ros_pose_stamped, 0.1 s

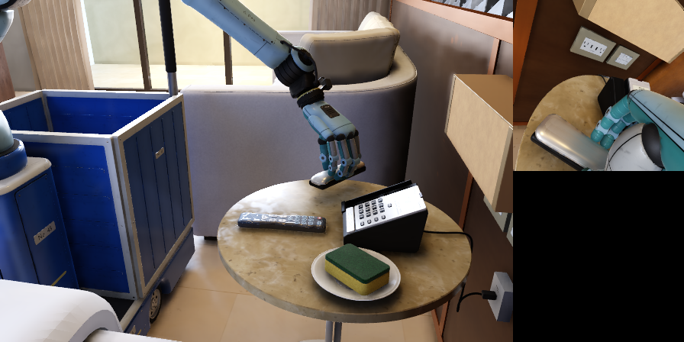R 61 818 609, 0 2 -100, 60 80 2, 37, tips 19 27 148, 25 82 149, 5 82 149, -15 83 144, -33 79 130. Camera 1020 824 1013, -90 -19 -40, -20 98 -2
pose: {position: {x: 0.0611, y: 0.8176, z: 0.6087}, orientation: {x: -0.316, y: -0.949, z: -0.010, w: 0.002}}
gripper: {position: 0.0372}
thumb: {thumb_x: 0.0185, thumb_y: 0.0273, thumb_z: 0.1478}
index: {index_x: 0.0246, index_y: 0.0821, index_z: 0.1492}
middle: {middle_x: 0.0047, middle_y: 0.0824, middle_z: 0.1491}
ring: {ring_x: -0.0150, ring_y: 0.0826, ring_z: 0.1442}
little: {little_x: -0.0331, little_y: 0.0788, little_z: 0.1302}

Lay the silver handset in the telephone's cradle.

pose: {position: {x: 0.0677, y: 0.8227, z: 0.6224}, orientation: {x: -0.212, y: -0.977, z: -0.032, w: 0.008}}
gripper: {position: 0.0223}
thumb: {thumb_x: 0.0193, thumb_y: 0.0429, thumb_z: 0.1446}
index: {index_x: 0.0242, index_y: 0.0730, index_z: 0.1472}
middle: {middle_x: 0.0048, middle_y: 0.0785, middle_z: 0.1479}
ring: {ring_x: -0.0149, ring_y: 0.0812, ring_z: 0.1439}
little: {little_x: -0.0329, little_y: 0.0794, little_z: 0.1302}
